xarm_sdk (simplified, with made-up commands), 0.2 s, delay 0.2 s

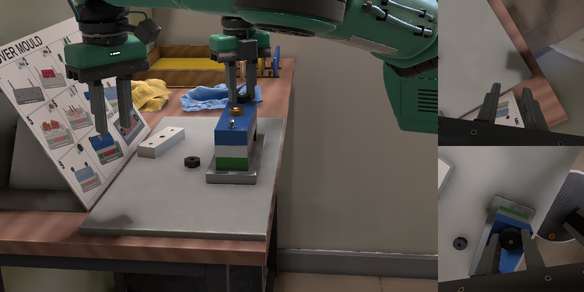R 430 102 975, -2 1 -100, -67 -75 0, 29. L 480 468 1024, 0 0 -100, 44 90 0, 30. Base. Camera -40 1187 1298, 41 -85 -34, -91 -42 -3
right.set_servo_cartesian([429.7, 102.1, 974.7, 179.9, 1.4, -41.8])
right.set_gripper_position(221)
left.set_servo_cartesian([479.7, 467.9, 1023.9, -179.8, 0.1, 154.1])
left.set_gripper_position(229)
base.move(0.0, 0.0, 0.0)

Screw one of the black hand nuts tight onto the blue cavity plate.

right.set_servo_cartesian([430.7, 101.0, 975.8, 179.4, 0.7, -84.0])
right.set_gripper_position(0)
left.set_servo_cartesian([479.9, 467.6, 1023.8, -179.8, 0.1, 154.1])
base.move(0.0, -0.1, 0.0)
